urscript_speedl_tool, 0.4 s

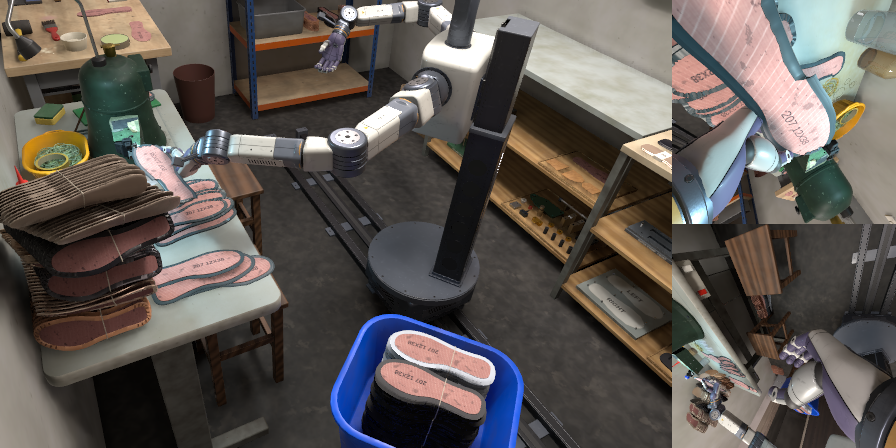R -13 786 1851, -38 -2 -93, -14 99 4, 47, tips 15 16 124, 21 78 126, 4 77 125, -12 78 122, -28 80 109. L -423 797 1190, -78 -4 62, 10 -99 7, 0, tips 12 -37 124, 21 -49 125, 5 -50 124, -12 -46 120, -28 -49 109. Base. Camera 1706, 4 65 76, 100 -6 0

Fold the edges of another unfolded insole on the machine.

speedl(in_tool([-0.003, -0.001, -0.001, 0.00, -0.03, 0.00]), a=5) # right
rq_move(130) # right
set_thumb([0.000, 0.000, 0.000]) # right
set_index([0.000, 0.000, 0.000]) # right
set_middle([0.000, 0.000, 0.000]) # right
set_ring([0.000, 0.000, 0.000]) # right
set_little([0.000, 0.000, 0.000]) # right
speedl(in_tool([-0.008, 0.002, -0.022, 0.00, 0.00, 0.00]), a=5) # left
rq_move(255) # left
set_thumb([0.002, -0.002, -0.001]) # left
set_index([0.000, 0.000, 0.000]) # left
set_middle([0.000, 0.000, 0.000]) # left
set_ring([0.000, 0.000, 0.000]) # left
set_little([0.000, 0.000, 0.000]) # left
set_base([0.000, 0.000, 0.000])
